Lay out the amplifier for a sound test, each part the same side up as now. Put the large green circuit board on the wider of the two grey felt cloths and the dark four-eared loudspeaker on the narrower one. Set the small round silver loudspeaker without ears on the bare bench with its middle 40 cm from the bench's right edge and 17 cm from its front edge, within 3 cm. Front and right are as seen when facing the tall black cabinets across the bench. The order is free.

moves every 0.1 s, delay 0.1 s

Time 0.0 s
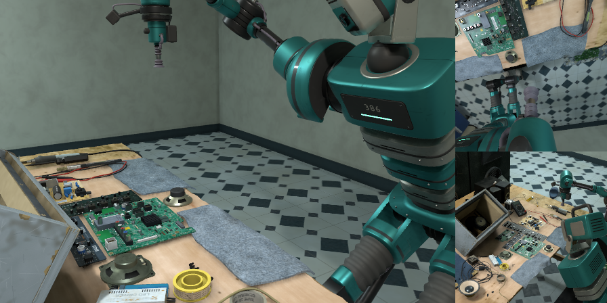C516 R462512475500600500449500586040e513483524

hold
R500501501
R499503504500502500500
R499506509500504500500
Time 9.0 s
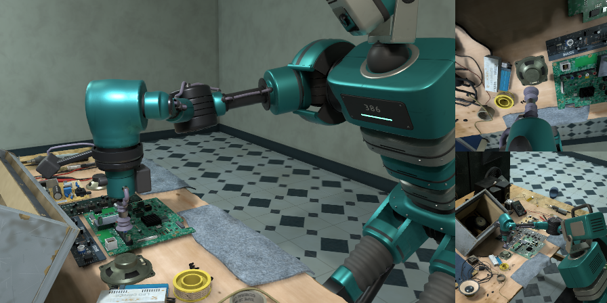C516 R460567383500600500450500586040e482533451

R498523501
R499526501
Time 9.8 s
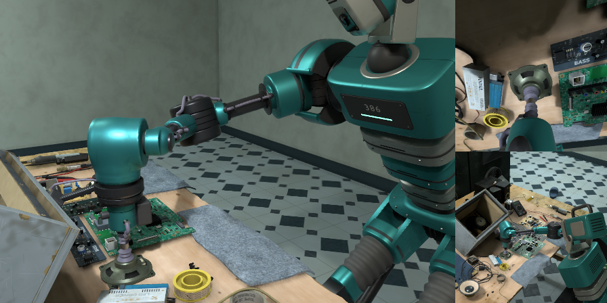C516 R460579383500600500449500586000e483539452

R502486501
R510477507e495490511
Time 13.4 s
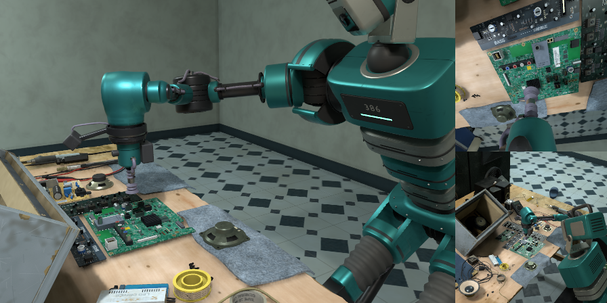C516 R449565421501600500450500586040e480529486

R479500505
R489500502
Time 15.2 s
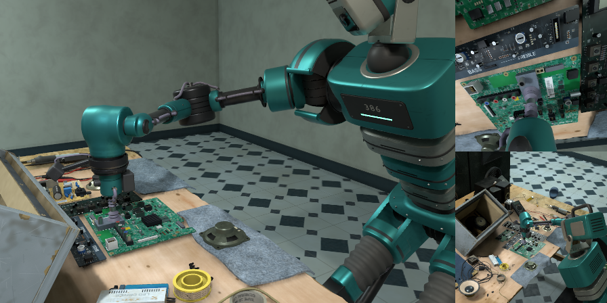C516 R445580422500600500449500586000e481535485

R500494500
R500486501e499490503
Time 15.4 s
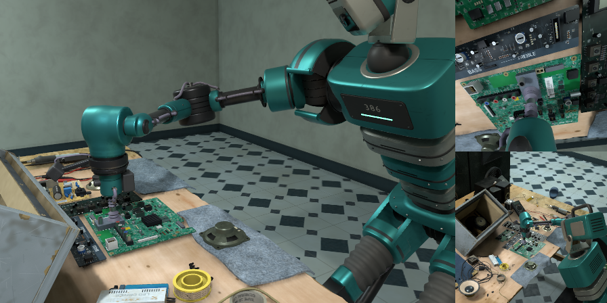C516 R445580422500600500449500586000e481535485

R499475508
R499468517
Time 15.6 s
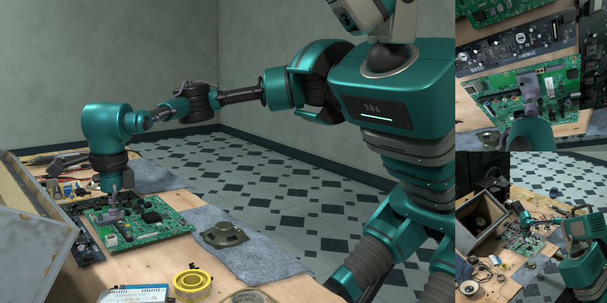C516 R445576422500600500449500586000e480532487

R499476531500498499500
R498488543500497499500
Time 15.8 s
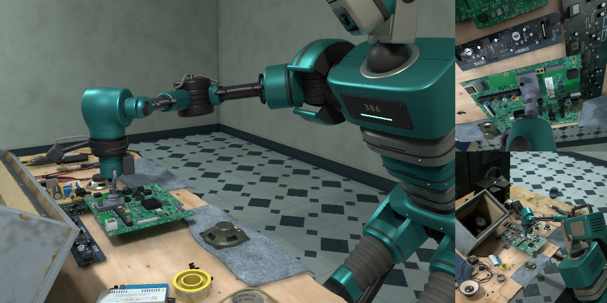C516 R445569427499600500449500586000e481530493

R497495549500497500500
R497498550500497500500
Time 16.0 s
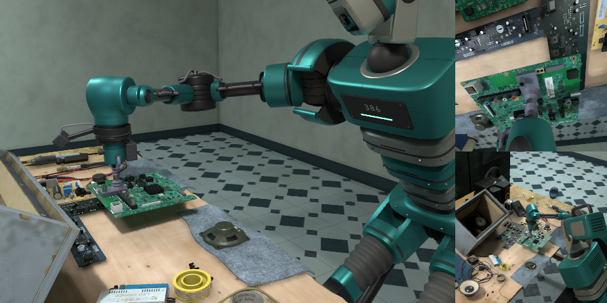C516 R445568438500600499447500585000e484529502

R498500550501497499500
R498500550501497499500
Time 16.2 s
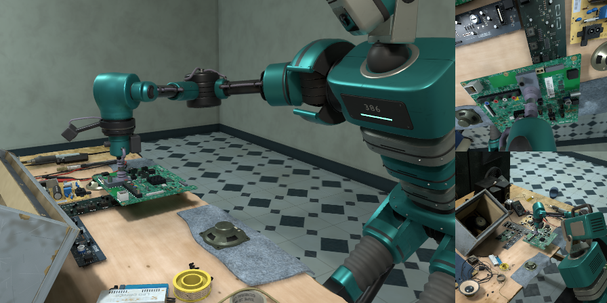C516 R445568449500600500445500583000e488528510

R497499551500497500500
R498500550500497500500
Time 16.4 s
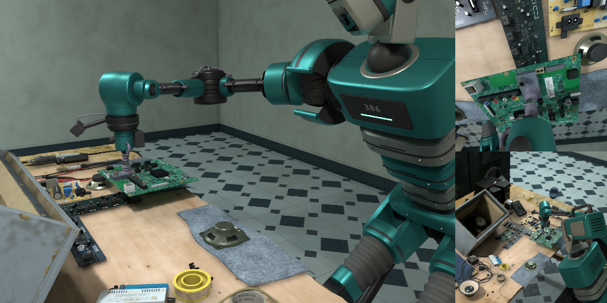C516 R444568460500600500443500582000e493527517

R498505548500498499500
R498511544500498500500
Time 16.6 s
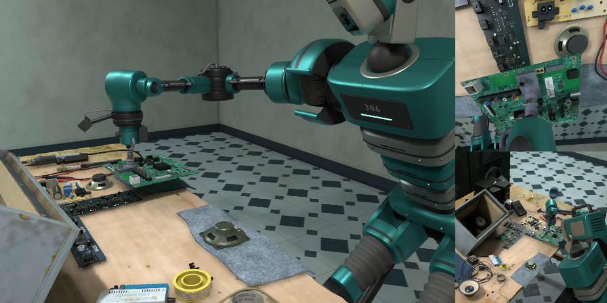C516 R444569474500600499441501580000e498526523

R498519532
R499525517
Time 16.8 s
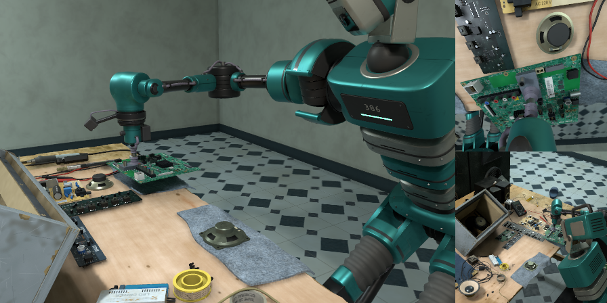C516 R444571481500600499440500580000e501525527

R500522506
R500514501
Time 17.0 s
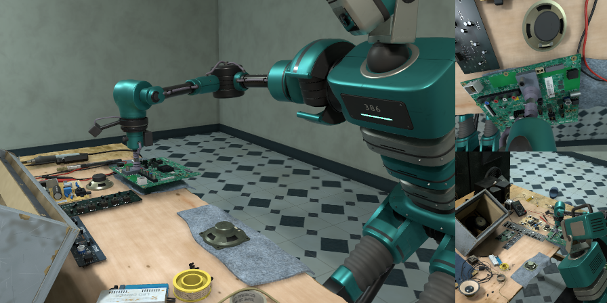C516 R444577483500600500440500580000e502526528

R500506500
hold
